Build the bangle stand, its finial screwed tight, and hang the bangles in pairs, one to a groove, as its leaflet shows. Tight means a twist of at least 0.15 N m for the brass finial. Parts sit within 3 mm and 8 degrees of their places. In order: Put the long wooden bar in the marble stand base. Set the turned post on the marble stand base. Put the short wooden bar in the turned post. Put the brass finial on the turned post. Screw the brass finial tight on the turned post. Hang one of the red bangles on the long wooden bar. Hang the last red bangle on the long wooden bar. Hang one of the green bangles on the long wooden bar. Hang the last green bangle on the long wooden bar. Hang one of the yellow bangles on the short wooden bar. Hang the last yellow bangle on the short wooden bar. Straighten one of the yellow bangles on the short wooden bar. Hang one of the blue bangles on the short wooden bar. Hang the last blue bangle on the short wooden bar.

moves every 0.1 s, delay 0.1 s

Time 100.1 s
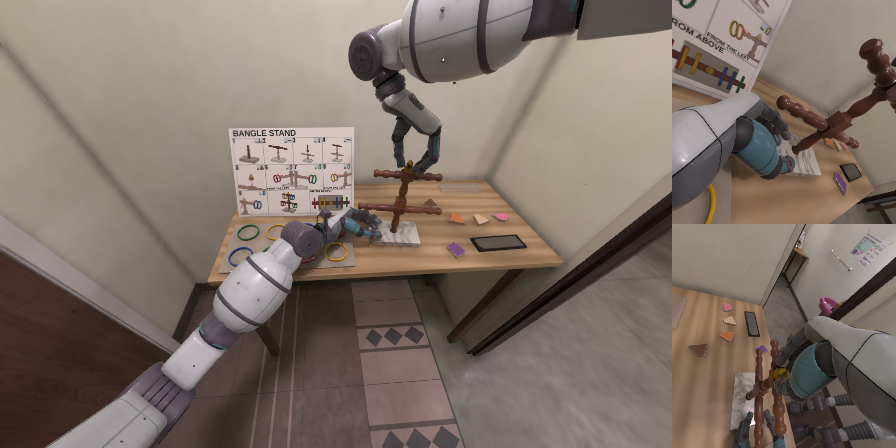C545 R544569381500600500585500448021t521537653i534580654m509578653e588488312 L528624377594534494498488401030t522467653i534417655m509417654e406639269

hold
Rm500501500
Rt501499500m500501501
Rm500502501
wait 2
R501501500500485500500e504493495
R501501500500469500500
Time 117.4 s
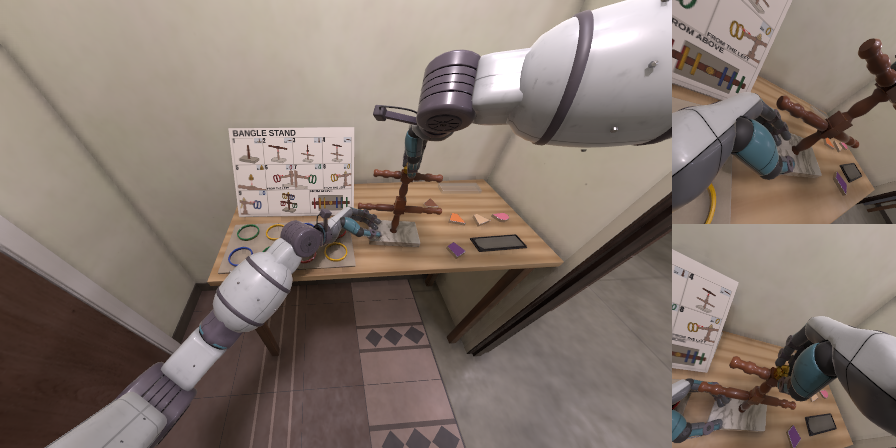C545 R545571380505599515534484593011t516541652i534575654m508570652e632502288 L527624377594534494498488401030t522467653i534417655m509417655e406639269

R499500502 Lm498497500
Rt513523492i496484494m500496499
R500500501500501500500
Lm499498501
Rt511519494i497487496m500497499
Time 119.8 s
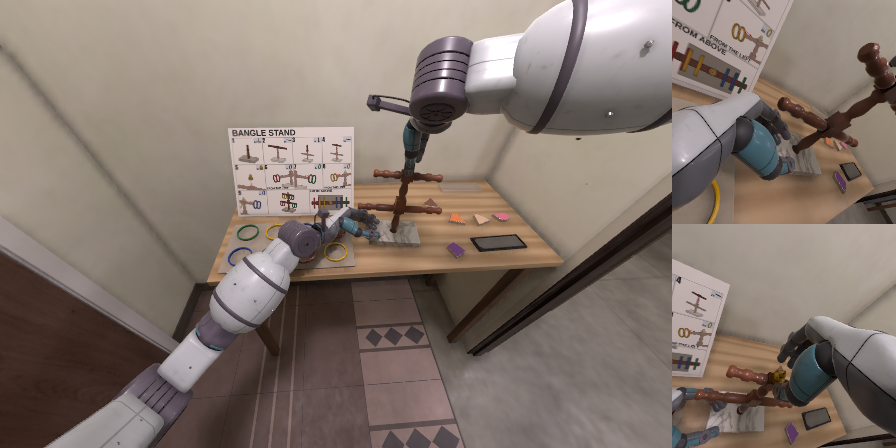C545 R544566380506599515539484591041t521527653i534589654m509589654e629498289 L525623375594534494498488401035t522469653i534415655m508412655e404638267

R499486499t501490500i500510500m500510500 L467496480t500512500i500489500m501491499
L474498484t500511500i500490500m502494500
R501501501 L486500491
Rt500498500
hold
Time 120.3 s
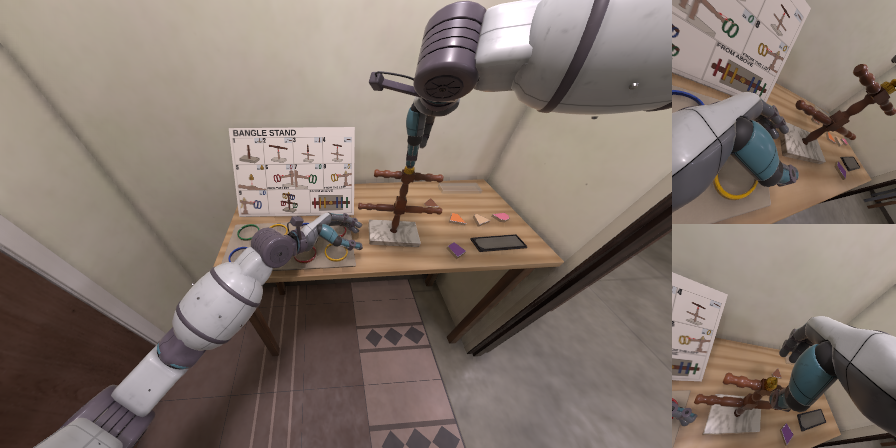C545 R544559380506599515539484591067t522515653i534602654m509602654e629495287 L511622367594534494498487401066t521485653i534399655m509398655e390636258

hold
hold
hold
R499500499
hold
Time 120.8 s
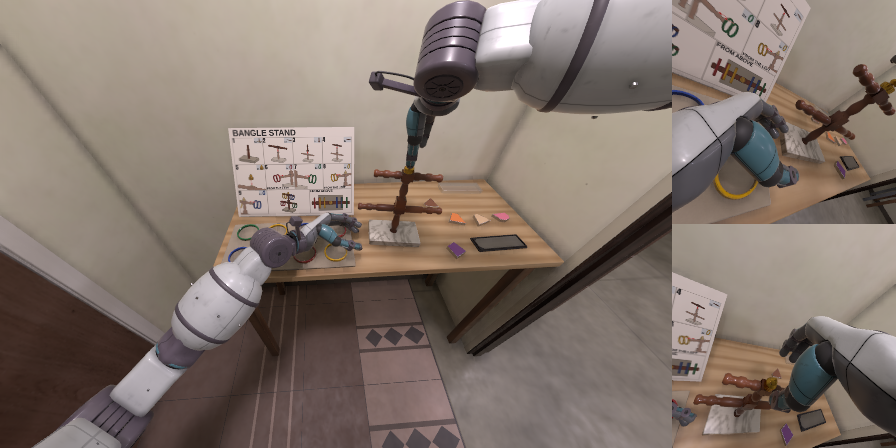C545 R544559380506599515539484591068t521514653i534602654m509602654e629495287 L511622367594534493498487401068t521486653i534398655m509398655e390636258

hold
hold
Le491493505
Le478482512
Le472475517
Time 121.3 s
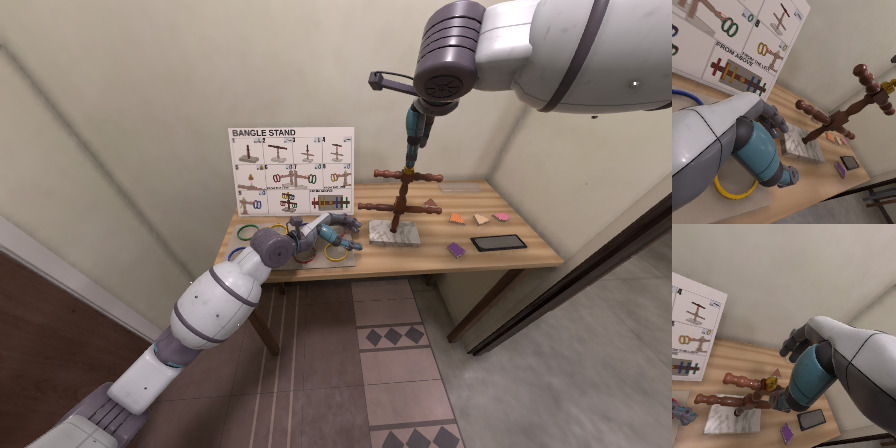C545 R544559380506599515539484591068t521514653i534602654m509602654e629495287 L511622367594534494498487401068t521486653i534398655m509398655e388635259

Le472473517
Le474473518
L499500500e476472518
Le478472517
Le481472517
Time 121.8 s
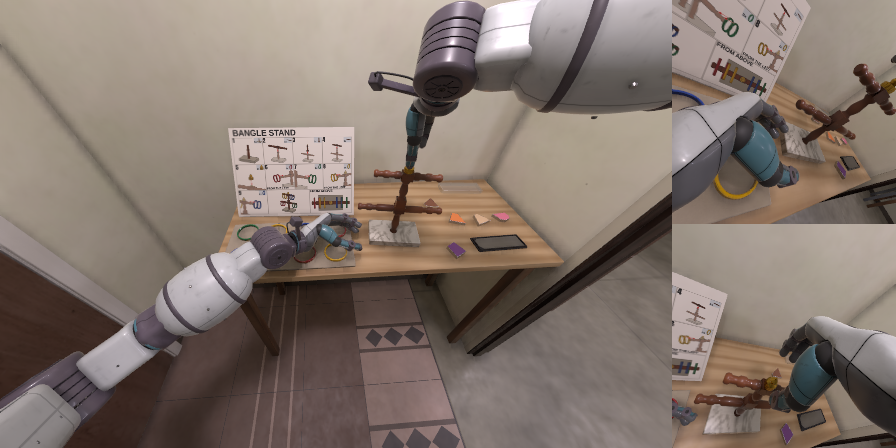C545 R544559380506599514539484591068t521514653i534602654m509602654e629495287 L511622367594534494498488401068t521486653i534398655m509398655e374621268

Le483474516
L499500500e486476515
Le492485509
hold
hold
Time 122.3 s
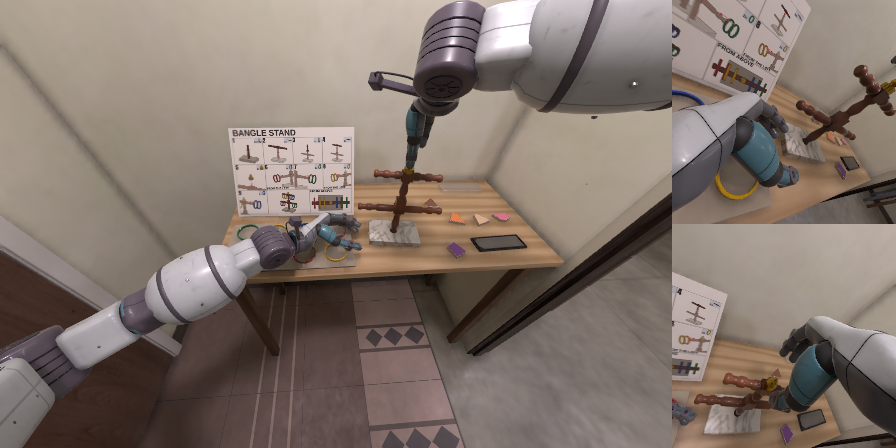C545 R544559380506599514539484591068t521514653i534602654m509602654e629495287 L511622367594534494498488401068t521486653i534398655m509398655e367609276

L500500500
hold
L500500500500500501500
L499496497500499505500
L497491495499499510500
L495488492499498515500
L493486492500497518500
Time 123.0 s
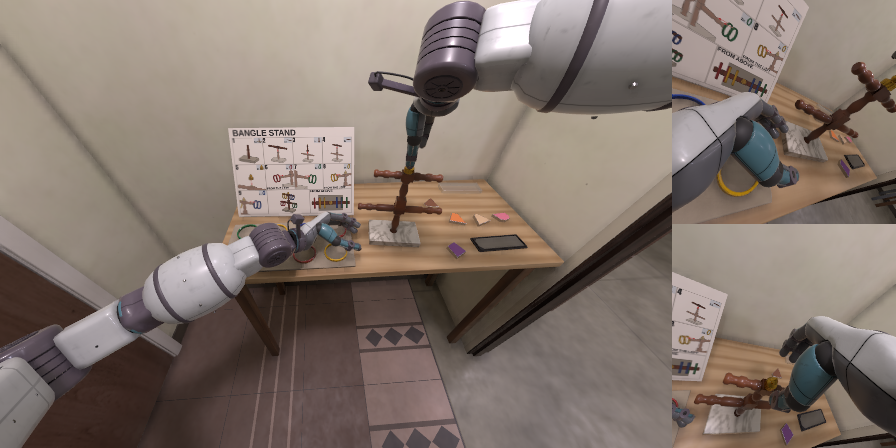C545 R544560380506599514539484591068t521514653i534602654m509602654e629495287 L510620366591541494500487401068t521486653i534398655m509398655e366608276

L493485492499497519500e499483518
L492483493499498519500e500479523
L489482495499498519500e501477524
L486480499499498518500
L484482512499498516500
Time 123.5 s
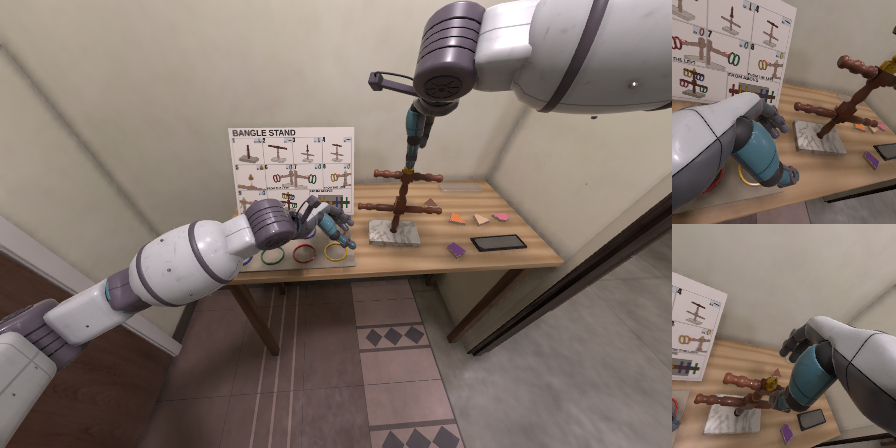C545 R544560380506599514539484591068t521514653i534602654m509602654e629495287 L504613362573569499510487401068t521486653i534398655m509398655e366600285

L484488524499499514500
L489494526499499515500
L495499522499498517500
L499501519500497519500e524484531
L500502517500497519500e526483531
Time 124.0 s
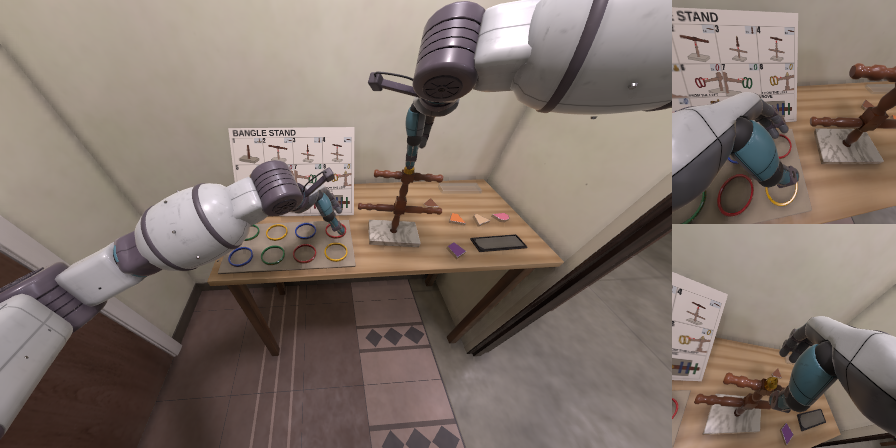C545 R544560380507599514539484591068t521514653i534602654m509602654e629495287 L497608372551586500517490402068t521486653i534398655m509398655e372590298

L500502516499497519500
L500504516499497519500
L501504516500498519500
L502504514500498519500
L502503511500498516500
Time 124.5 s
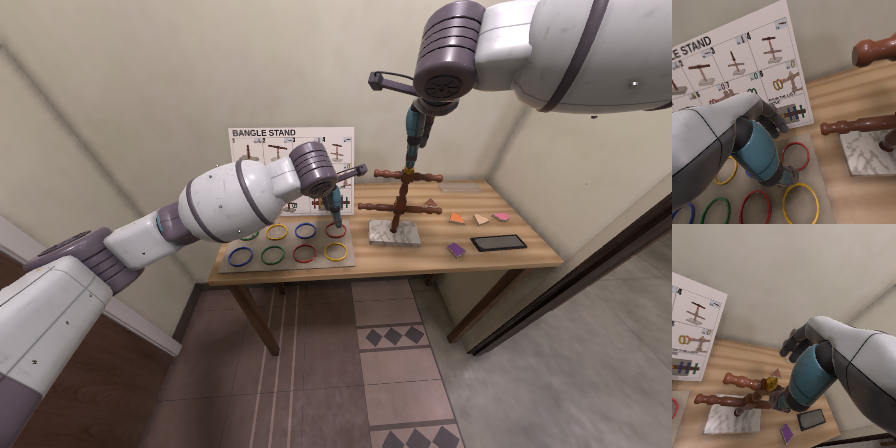C545 R544559380507599514539484591068t521514653i534602654m509602654e629495287 L495610381518598501525496403068t521486653i534398655m509398655e386582313

L502502509500498512500
L500501505500499507500
Le503494504
hold
L500500500500500500500
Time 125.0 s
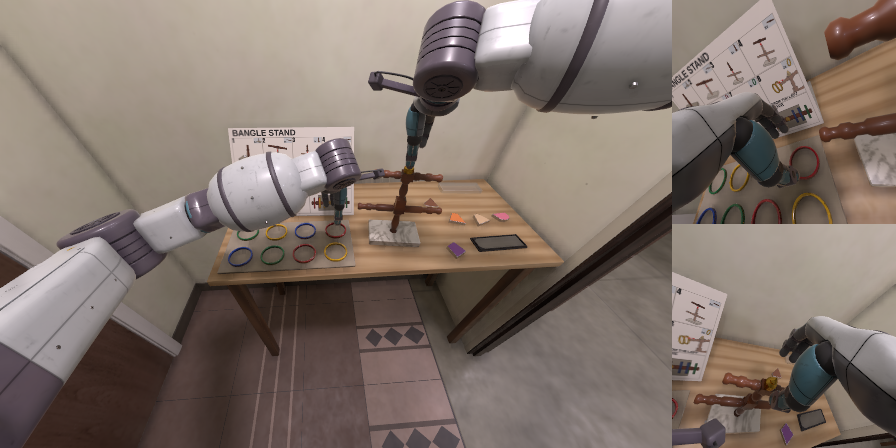C545 R544559380506599514539484591068t521514653i534602654m509602654e629495287 L495611385500600500528500404068t521486653i534398655m509398655e395578319

hold
hold
L502512500
L502523500
L502527501
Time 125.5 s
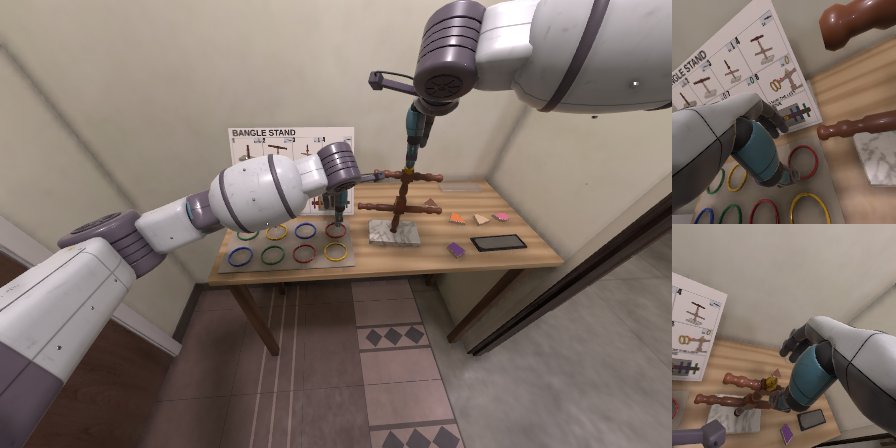C545 R544559380506599515539484591068t521514653i534602654m509602654e629495287 L495615385500600500527500404068t521486653i534398655m509398655e395579319

R500500500 L502524501
L501519500
L500513499e499503498
L500512499e499502498
L500511500e500503498
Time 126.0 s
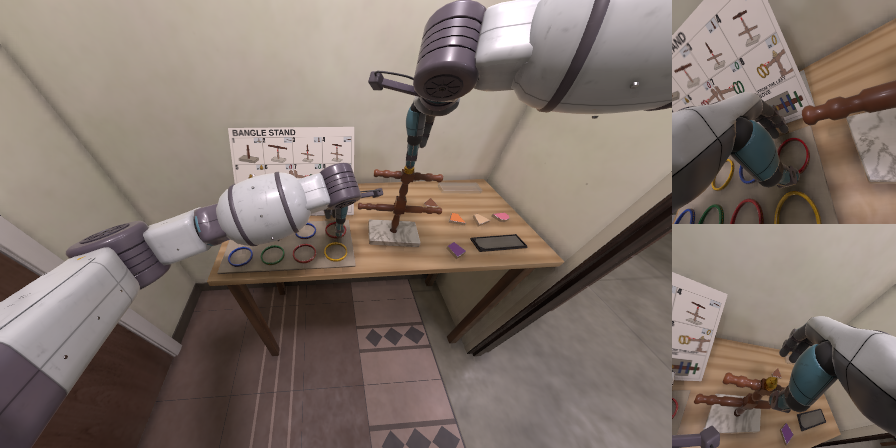C545 R544559380506599515539484591068t521514653i534602654m509602654e629495287 L496625385500600500528500404068t521486653i534398655m509398655e396584317

L500507500
hold
Lt500498500i500502500m500502500
Li500505500m500506500
Li500509500m500509500
Lt500499500i500510500m500511500
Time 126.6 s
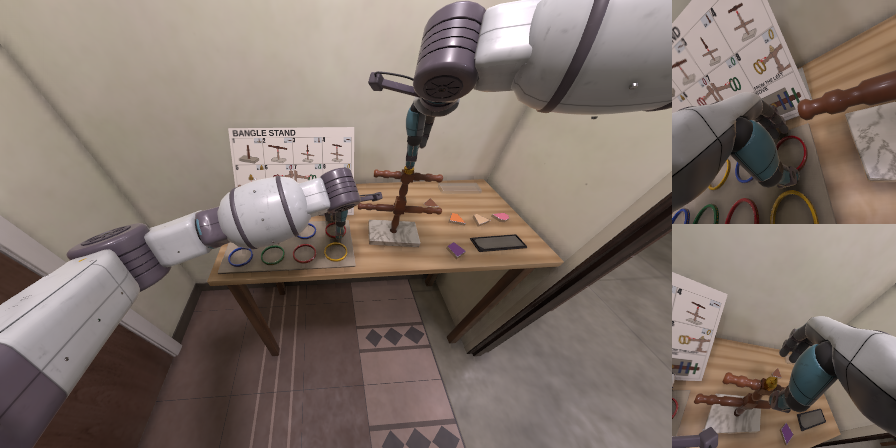C545 R544559380506599515539484591068t521514653i534602654m509602654e629495287 L496628385500600500528500404066t521486653i534400655m509400655e395585317

L500501501i500511500m500511500
Li500507500m500507500
Lt500494500i500501500m500500499
Lt500492500m500499499
Lt500490499i499502499m500502498
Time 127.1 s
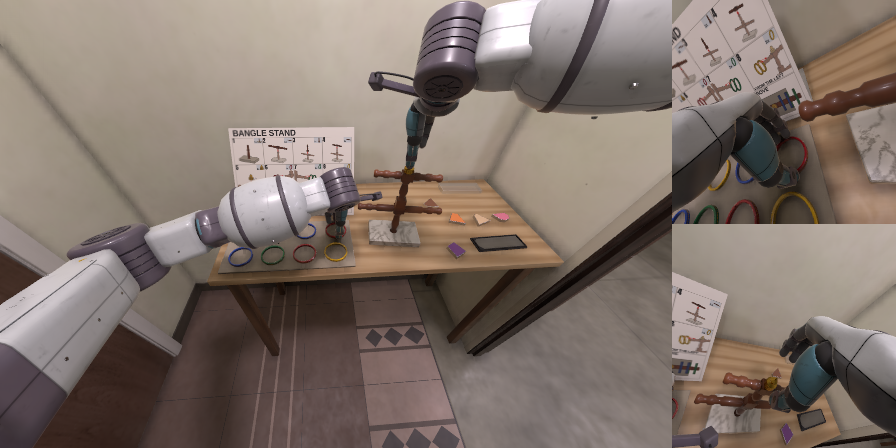C545 R544559380506599515539484591068t521514653i534602654m509602654e629495287 L496627385500600500528500404056t521487653i534411655m509410655e395585317

Lm500503499
Lt501492499m500504499
Lt501494500
Lt501494500i500502500m500504499
Lt501493500m500505499
Lt501492499i500503500
Lt501491499
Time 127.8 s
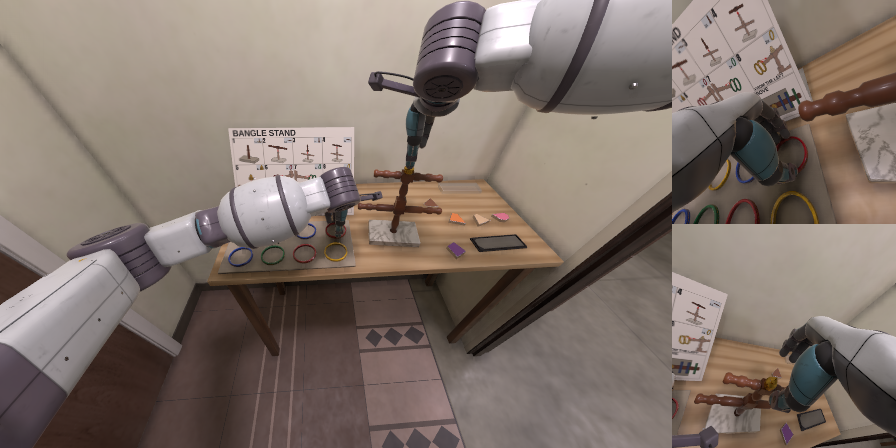C545 R544559380506599515539484591068t521514653i534602654m509602654e629495288 L496627385500600500528500404048t521479653i533412654m509409654e396585317

Lt501490499m499506499
L500501500t501489499i500503499m499507498
L497493500500500498500
L494484500500499495500
L487481499500498489500
L482483498499498485500
L478488499499497482500
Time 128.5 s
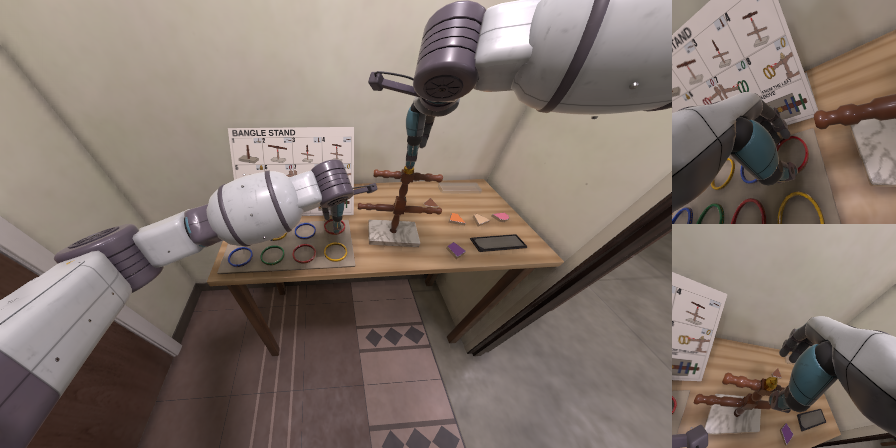C545 R544560380506599514539484591068t521514653i534602654m509602654e628495287 L493622385509600501529498404047t521478653i534413654m508410654e390584314

L479491499500497481500e464504474
L482493499500497481500e466504473
L486493500499497481500e472505475
L491494500499497481500
L495495500500497481500
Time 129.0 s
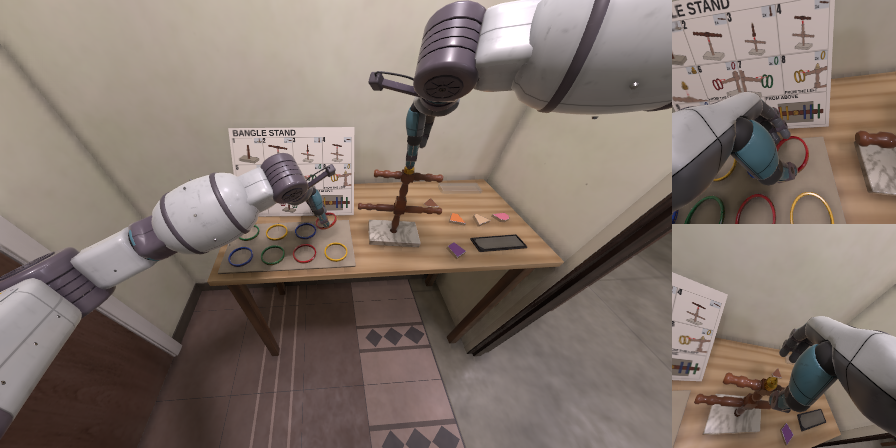C545 R544559380506599515539484591068t521514653i534602654m509602654e629495287 L485616384541591501531487406046t521478653i534413654m508410654e373587301

L500496500500497481500
L503496500499497482500
L505496500499497482500
L507496501500497481500e493512483
L509497501500497481500
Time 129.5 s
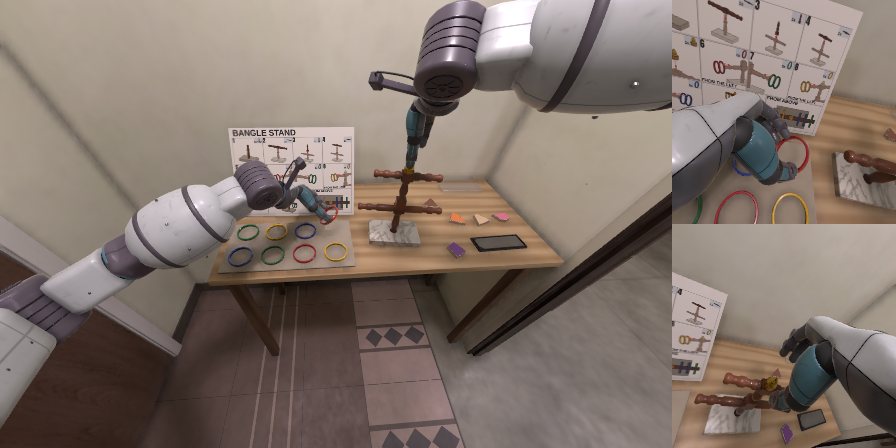C545 R544559380506599515539484591068t521514653i534602654m509602654e629495287 L487613385569572502530475408046t521478653i534413654m508410654e366593290

L512497500500497481500
L514497500500497481500
L515497501500497481500
L516498501500497481500
L516498501499497482500
